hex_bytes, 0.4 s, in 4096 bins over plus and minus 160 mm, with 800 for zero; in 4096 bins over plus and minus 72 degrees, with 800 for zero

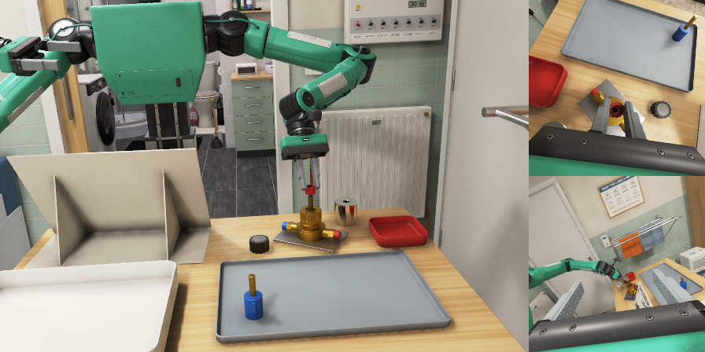R -436 78 1085, 100 7 -5, -6 23 -97, 110. L 93 406 1107, 10 82 -56, -98 0 -18, 22. Base. Camera 551, -1 32 95, 100 4 0

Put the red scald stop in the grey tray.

80080080080080080000081F8077FB800800800FFF800800800
